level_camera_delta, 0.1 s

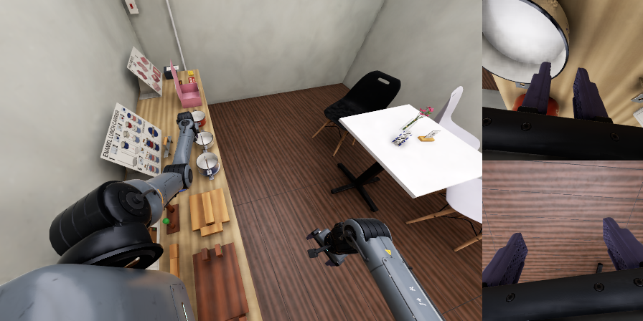R 315 734 91, 0 100 0, -50 0 87, 94. L -306 747 735, -8 94 33, -97 0 -25, 30. Base. Head 60 54. Camera 823, 0 81 59, 100 0 0

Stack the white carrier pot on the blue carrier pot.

R500500500 L500518500 B500500500 E500500
